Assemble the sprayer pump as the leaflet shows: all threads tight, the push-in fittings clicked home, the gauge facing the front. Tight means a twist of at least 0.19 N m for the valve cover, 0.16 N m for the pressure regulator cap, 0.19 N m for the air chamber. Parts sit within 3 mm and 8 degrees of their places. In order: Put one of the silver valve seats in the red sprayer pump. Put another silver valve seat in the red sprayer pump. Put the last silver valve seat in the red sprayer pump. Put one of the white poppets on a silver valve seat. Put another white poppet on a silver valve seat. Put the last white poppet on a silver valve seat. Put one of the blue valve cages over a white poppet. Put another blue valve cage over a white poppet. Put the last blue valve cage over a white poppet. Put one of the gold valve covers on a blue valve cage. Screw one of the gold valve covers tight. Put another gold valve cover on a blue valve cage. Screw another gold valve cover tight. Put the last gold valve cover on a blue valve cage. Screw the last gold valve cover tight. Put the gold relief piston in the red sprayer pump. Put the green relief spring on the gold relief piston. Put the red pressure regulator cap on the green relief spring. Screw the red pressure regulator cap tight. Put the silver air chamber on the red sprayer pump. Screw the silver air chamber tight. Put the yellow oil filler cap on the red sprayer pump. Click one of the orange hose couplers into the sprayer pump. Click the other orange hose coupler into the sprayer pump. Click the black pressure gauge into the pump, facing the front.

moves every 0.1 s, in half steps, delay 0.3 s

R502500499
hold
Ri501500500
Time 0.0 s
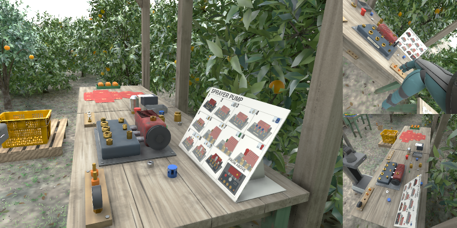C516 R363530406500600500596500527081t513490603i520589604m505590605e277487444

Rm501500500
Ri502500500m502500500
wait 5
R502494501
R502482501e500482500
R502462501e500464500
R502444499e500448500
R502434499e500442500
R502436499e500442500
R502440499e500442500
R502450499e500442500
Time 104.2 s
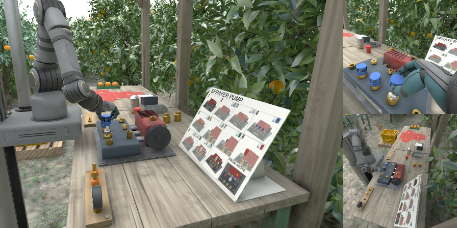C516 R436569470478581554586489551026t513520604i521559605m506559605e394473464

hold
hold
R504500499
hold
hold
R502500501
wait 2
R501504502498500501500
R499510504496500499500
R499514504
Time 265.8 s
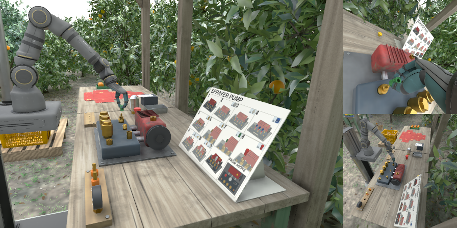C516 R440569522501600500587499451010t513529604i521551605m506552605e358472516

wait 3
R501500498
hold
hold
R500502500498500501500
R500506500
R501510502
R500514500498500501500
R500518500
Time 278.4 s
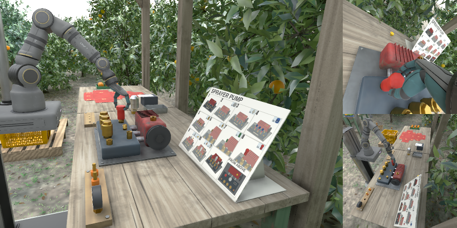C516 R440570522490599507586512450038t512514604i520564605m506564605e357475531

R498500499498650499500
R498502501498650501500
R498502501500652500500
R498502501500652500500
R496502501500650500500
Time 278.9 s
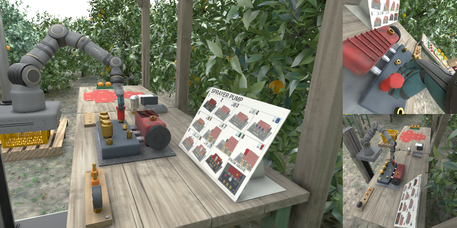C516 R440570522501599511493511401038t513513604i520564605m506564605e364491550

R499502502501650502500
R499502502501650502500
R499502502502648501500
R499502502502618501500
R501502502501574502500t505528492m499487497
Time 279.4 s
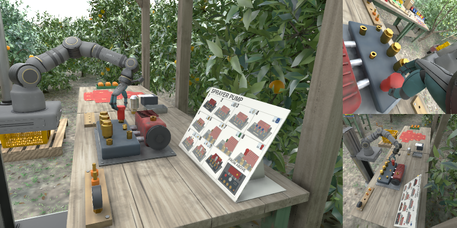C516 R439570522510599504411511455038t513513604i520564605m506564605e380503547

hold
hold
hold
hold
R501502498502496499500t502526493i498487497m500489497
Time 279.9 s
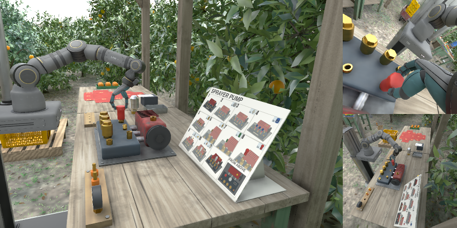C516 R439570522510599500401510495038t515513604i520564605m505564605e386505542

R501502498502492499500t501512498i499494499m500495499
R501502498500490500500t500499500i501500500m500500501
R502502499500486500500t500499500i500501500m500501500
R501500498500468500500t500499500i500502500m500502500
R501500498500444500500t500499500i500502500m500502500
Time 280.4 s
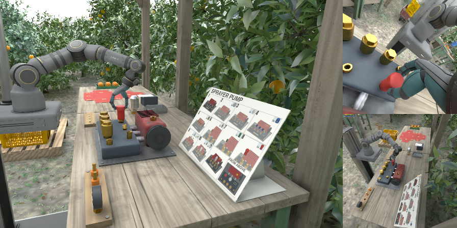C516 R439570522510599501401510492040t515512604i520565605m505564605e386505542

R501498498499410498500t500497500i500504500m500504500
R501498498499382498500t499493500i500508500m500508500
R501496498500360500500t498495500i500506500m500507500e431464544
R503496497498352501500i500503500m500504500
R503496497498348501500
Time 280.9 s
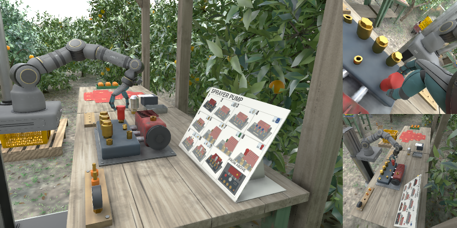C516 R439571522510599505413511452048t515509605i520570605m505569605e381503546

R504496499498346501500t499500500
R502498499498346501500
R502498499498346501500
R502500501498346501500
R502500501498346501500
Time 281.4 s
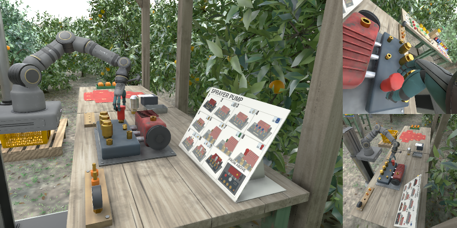C516 R440570522501599511497511401055t513505605i520573605m505573605e365491550

R501502504500346500500
R501502504500348500500
R501500504501366498500
R503496503501386496500
R504492501501402496500
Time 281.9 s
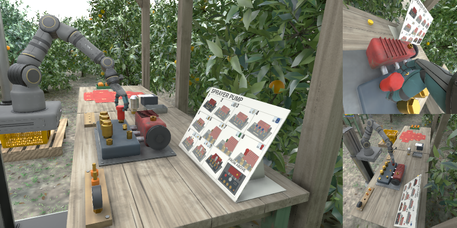C516 R439571522489599506585513449055t513505605i520573605m505573605e357476532

R504492501499408498500
R504494499499406498500
R504494501501404498500
R504496501504394499500
R503496503504378499500
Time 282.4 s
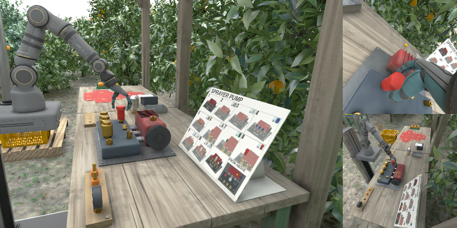C516 R439571522488599497598512518055t513505605i520573605m505573605e359471512

R501498504504360499500
R501498504504350499500
R501498502504346499500
R498500499502346501500e577556478
R497500497502348501500
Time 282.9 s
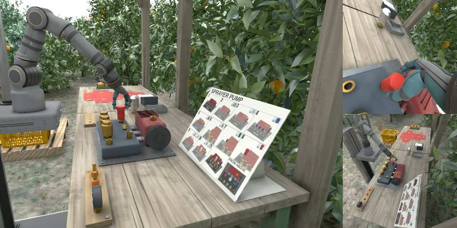C516 R440570523494599490551512585055t513505605i520573605m505573605e368475501

R497500497501348502500
R497500497500348500500
R497500497500346500500
R497500497500346500500
R499500496499348502500
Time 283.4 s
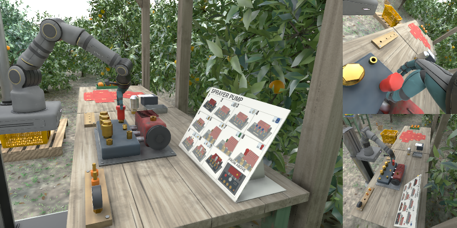C516 R440570523506599491450511586055t513505605i520573605m505573605e383487498

R499500496499370502500
R499498498499414502500
hold
hold
R500500500
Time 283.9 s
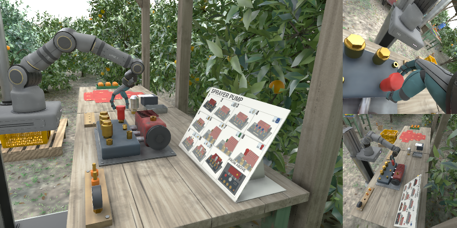C516 R439570522510599499401510507055t513505605i520573605m505573605e390494503

R500500500500498500500
hold
hold
Rt500505500i500494500m500495500
hold
Rm500495500
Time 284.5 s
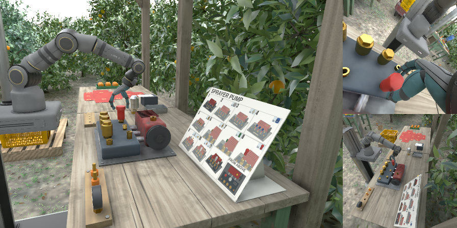C516 R439570522510599500401510502055t513505605i520573605m505573605e390495504

Rt500504500i500495500m500495500
Rt500504500i500495500m500495500
Rt500504500i500495500m500495500
Rt500499500i500501500m500495500
Rt500508499i500496500m500496499
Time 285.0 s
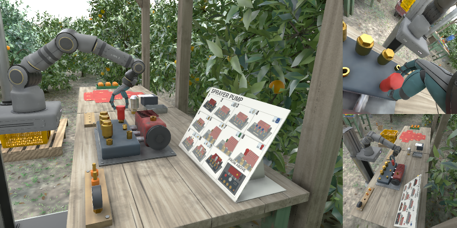C516 R439570522510599500401510502042t513511605i520565605m505566605e390495504

R502500499t501519497i499491499m500492498
Rt502529493i499486497m500488496
R502500499500514500500t502527493
R501500502499544498500t502528492i498484496m500485495
R501502502499580498500i498485497
R501502502499612498500
R502502501502634499500
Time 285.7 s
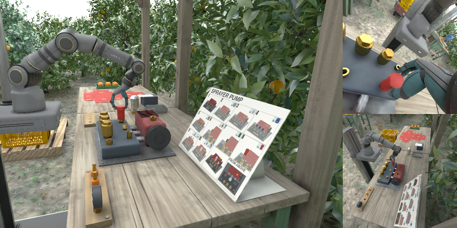C516 R439570522510599499401510510038t513514604i521564605m506564605e390495504

R502500501502648499500
R504500501502652499500
R504500501500654500500
R504500501500654500500
R504500501500654500500
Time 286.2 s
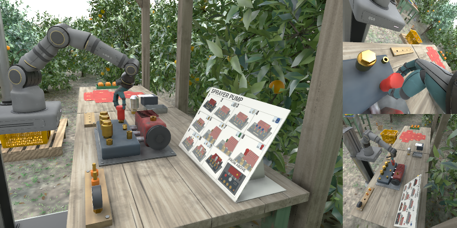C516 R439570523506599490453511588038t513513604i521563605m506563605e384488498

R506500498502654499500
R505500496500654500500
R503500497500648500500
R503500495500636500500
R501500496499622498500t505529492m499487496
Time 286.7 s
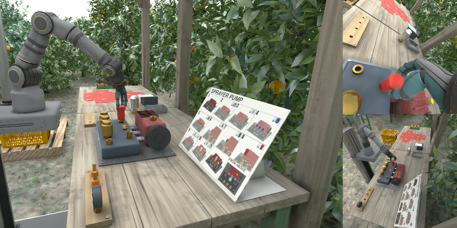C516 R440570523495599490545511589038t512513604i521563605m506563605e369476500

R501500496499610498500
R501502498499600498500
R500502500499594498500
R500502500500594500500
R500502500498598501500e485514604
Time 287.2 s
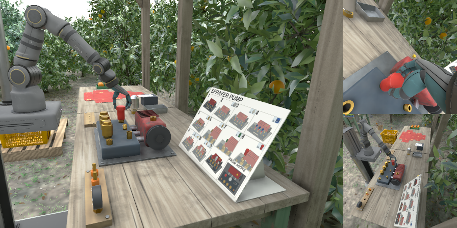C516 R440570522489599497596511524038t514514604i521564605m505564605e360472510

R501500498498606501500
R501498498496616499500
R499498498496630499500
R499498498494642500500
R500498500496650501500
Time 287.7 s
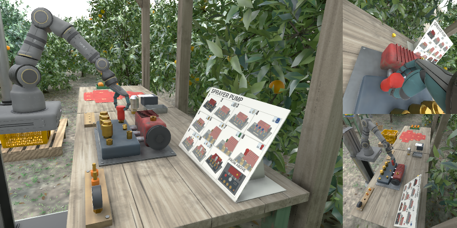C516 R440571522489599507589512457038t513513604i520564605m505564605e357474528

R498498501496652501500
R498498501498654501500
R499500502498654501500
R499500502499654502500
R499500502499652502500
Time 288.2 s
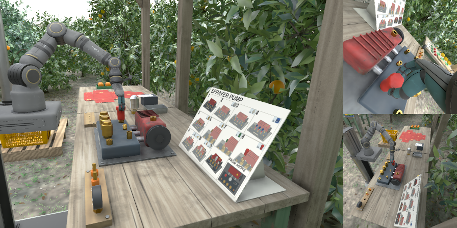C516 R440570522500599512511512401038t514513604i520563605m505563605e363488547

R499500502501652504500
R499500504501652504500
R499500504501652504500
R501500504501628504500
R501500502501582502500
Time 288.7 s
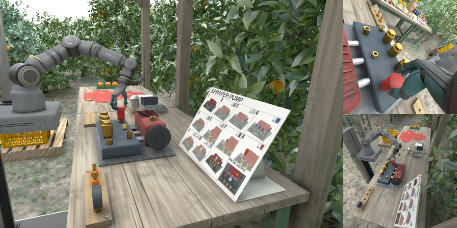C516 R439571522510599506419512443038t513513604i520563605m505564605e379502546

Rt502528492i498484496
hold
hold
hold
hold
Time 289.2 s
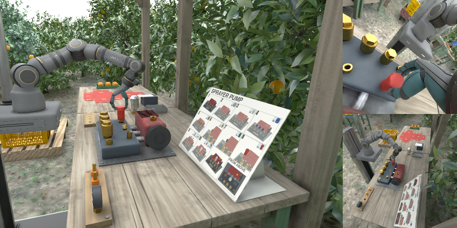C516 R439571522511599500401511495037t514513604i520563605m505563605e385505541

R500500500500496500500t501515498i499492499m500493499
R500500500500494500500t500501500i500499500m500499500
R502500499500490500500t500499500i500501500m500501500
R502500499500484500500t500499500i500502500m500502500
R502500499500468500500t500499500i500502500m500502500
R501500498500446500500t499498500i500502500m500503500
R501500496500410500500t499492500i500508500m500509500
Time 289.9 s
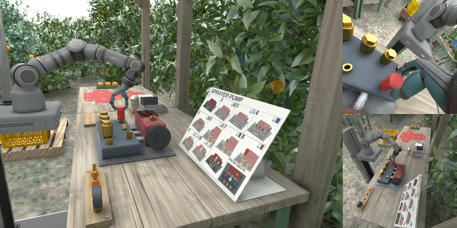C516 R439571522511599501401511492041t514511605i521565605m505565605e385505541

R501498498500378500500t499494500e449478541
R501496498500358500500t499496500i499505500m500504500
R501496498498348501500
R503496497498346501500t500501500
R503498497498344501500i500499500
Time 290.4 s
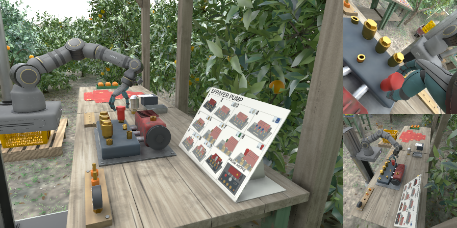C516 R440571522509599506418511443055t513505605i521573606m505573605e378501547

R504498499498344501500
R504500501498344501500
R502500501498344501500
R501502502498344501500
R501502504500348500500
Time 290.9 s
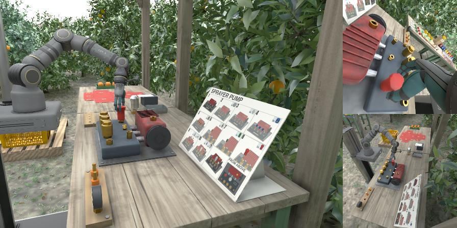C516 R440570522499599511509511401054t513506605i520573606m505573605e362487547

R501502504500352500500
R501500504501368498500
R502496501501388498500
R504492501501402496500
R504492499499408498500
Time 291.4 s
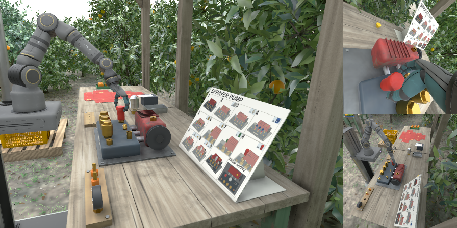C516 R439571522488599505590513459054t513506605i520573606m505573605e358474526

R504494499499406498500
R504494501501402498500
R503496503504394499500
R504496505504378499500
R502496506504362499500
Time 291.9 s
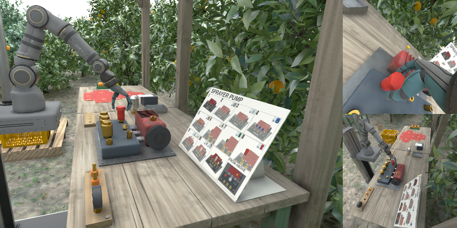C516 R439571522488599496596512526054t513506605i520573606m505573605e360472509

R501498504504350499500
R500498500504344501500
R498500499502344501500
R497500497502344501500
R497500497500344500500
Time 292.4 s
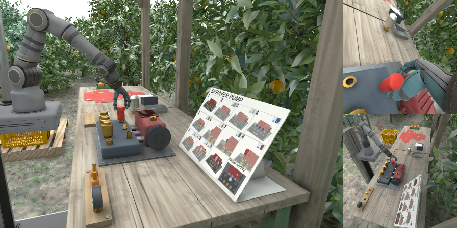C516 R440570523497599489530512595054t513506605i520573606m505573605e371478498

R497500497500344500500
R496500495500346500500
R498500494499346502500
R499500496499346502500
R499500496499360502500
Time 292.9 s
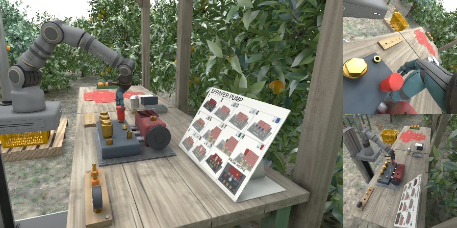C516 R439570523508599492438511578054t513506605i520573606m505573605e385490497

R499498498499402502500
hold
R500498500500478500500
hold
hold
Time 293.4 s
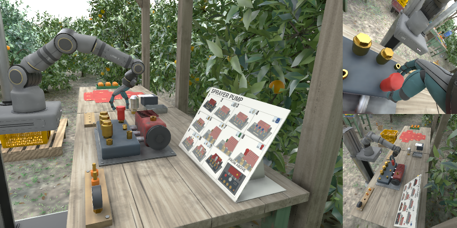C516 R439570522510599500401510497054t513506605i520573606m505573605e391495503

R500500500
Rt500503500i500497500m500496500
Rt500505500i500496500m500495500
Ri500496500
Rt500504500i500495500m501495500
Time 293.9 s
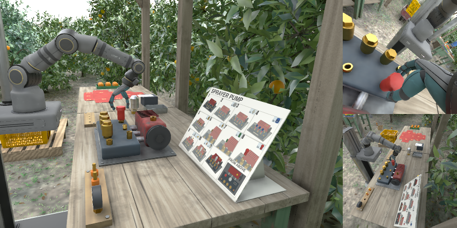C516 R439570522511599501401511493053t513506605i520572606m505572605e390495503

Rt500504500i500495500m501495500
Rt500504500i500495500m500495500
Rt499500500i500495500m500499500
Rt500506499i500497499m500496499
Rt501517497i499492499m500492498
